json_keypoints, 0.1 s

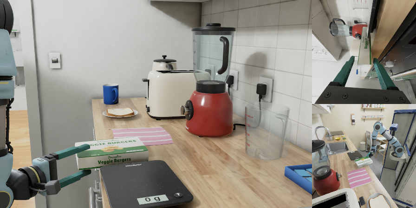R 424 -486 19, 100 -9 0, 0 -1 -100, 58. Camera -129 -1054 338, 83 52 -21, 54 -84 1
{"arm": {"points": [304.2, -474.2, 18.8, 423.6, -485.3, 58.1, 423.6, -485.7, -20.3]}}

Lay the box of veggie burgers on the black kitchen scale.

{"arm": {"points": [315.9, -474.9, 18.5, 435.3, -486.2, 56.5, 435.5, -486.4, -18.9]}}
